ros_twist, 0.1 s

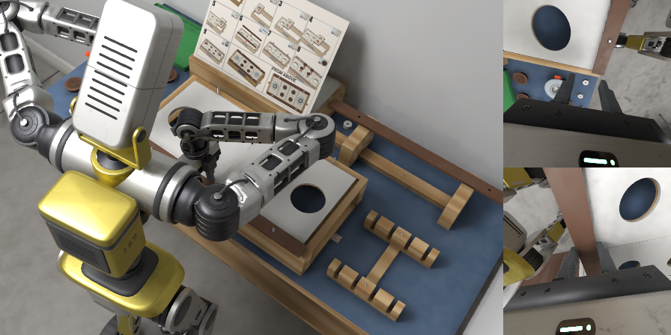R 239 -75 964, -3 -17 -99, 98 -18 0, 35. L 321 167 1062, -1 0 -100, -98 17 1, 45. Base. Camera -471 -530 2208, 53 24 -81, 46 -89 3

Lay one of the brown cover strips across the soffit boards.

right_twist: {linear: {x: 0.003, y: -0.009, z: -0.001}, angular: {x: 0.00, y: 0.09, z: 0.09}}
right_gripper: {position: 0.056}
left_twist: {linear: {x: 0.000, y: 0.000, z: 0.000}, angular: {x: 0.00, y: 0.00, z: 0.00}}
left_gripper: {position: 0.045}
cmd_vel: {linear: {x: 0.000, y: 0.000}, angular: {z: 0.00}}
